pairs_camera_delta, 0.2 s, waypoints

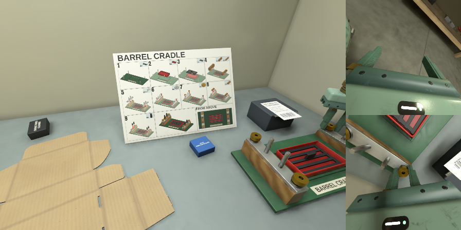R 527 37 524, 1 83 56, -89 -25 37, 25. L -285 941 137, 29 88 -38, -82 2 -57, 110. Base. Head -14 34. Camera 1238, 0 -83 -56

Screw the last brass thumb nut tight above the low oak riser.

R: position x=-1 y=-2 z=+0 rotation rx=+0.4 ry=-0.2 rz=-0.2 grip=-6 | L: position x=+0 y=+0 z=+0 | base forward=+0 left=+0 turn_left=+0.0
